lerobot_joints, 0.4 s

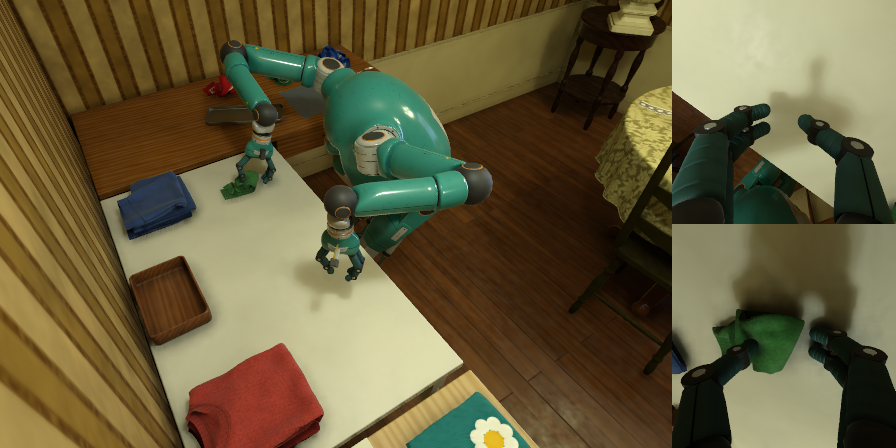R joints 132 50 -89 128 81 -79 -76, 423 -27 27, 28 2 -96, -96 -7 -28, 56, tips 0 -37 146, 12 36 147, -12 36 147. L joints 117 142 -83 125 -70 90 -22, 285 500 102, 0 -1 -100, 85 -52 1, 30, tips 0 24 146, 12 -23 146, -12 -23 147. Torso joints 315. Base. Camera 493 1160 958, -20 -68 -71, -96 29 -1
{"right_j1.pos": 131.7, "right_j2.pos": 50.2, "right_j3.pos": -88.7, "right_j4.pos": 128.1, "right_j5.pos": 81.5, "right_j6.pos": -79.1, "right_j7.pos": -75.8, "right_grip.pos": 45, "right_thumb_x.pos": 0.0, "right_thumb_y.pos": -37.5, "right_thumb_z.pos": 145.6, "right_index_x.pos": 11.5, "right_index_y.pos": 35.9, "right_index_z.pos": 146.7, "right_middle_x.pos": -11.5, "right_middle_y.pos": 35.6, "right_middle_z.pos": 146.8, "left_j1.pos": 117.0, "left_j2.pos": 142.0, "left_j3.pos": -82.5, "left_j4.pos": 124.7, "left_j5.pos": -70.5, "left_j6.pos": 90.0, "left_j7.pos": -21.9, "left_grip.pos": 24, "left_thumb_x.pos": 0.0, "left_thumb_y.pos": 24.3, "left_thumb_z.pos": 145.6, "left_index_x.pos": 11.5, "left_index_y.pos": -22.9, "left_index_z.pos": 146.2, "left_middle_x.pos": -11.5, "left_middle_y.pos": -22.9, "left_middle_z.pos": 146.5, "t1.pos": 315.3, "forward.pos": 0.0, "left.pos": 0.0, "turn_left.pos": 0.0}

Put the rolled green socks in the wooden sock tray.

{"right_j1.pos": 131.9, "right_j2.pos": 49.6, "right_j3.pos": -89.4, "right_j4.pos": 128.9, "right_j5.pos": 78.8, "right_j6.pos": -79.7, "right_j7.pos": -73.9, "right_grip.pos": 35, "right_thumb_x.pos": 0.0, "right_thumb_y.pos": -31.0, "right_thumb_z.pos": 145.6, "right_index_x.pos": 11.5, "right_index_y.pos": 29.8, "right_index_z.pos": 146.6, "right_middle_x.pos": -11.5, "right_middle_y.pos": 30.6, "right_middle_z.pos": 146.8, "left_j1.pos": 117.0, "left_j2.pos": 142.0, "left_j3.pos": -82.5, "left_j4.pos": 124.6, "left_j5.pos": -70.5, "left_j6.pos": 90.0, "left_j7.pos": -21.9, "left_grip.pos": 24, "left_thumb_x.pos": 0.0, "left_thumb_y.pos": 23.7, "left_thumb_z.pos": 145.1, "left_index_x.pos": 11.5, "left_index_y.pos": -23.2, "left_index_z.pos": 146.3, "left_middle_x.pos": -11.5, "left_middle_y.pos": -23.3, "left_middle_z.pos": 146.6, "t1.pos": 315.3, "forward.pos": 0.1, "left.pos": 0.1, "turn_left.pos": 0.0}
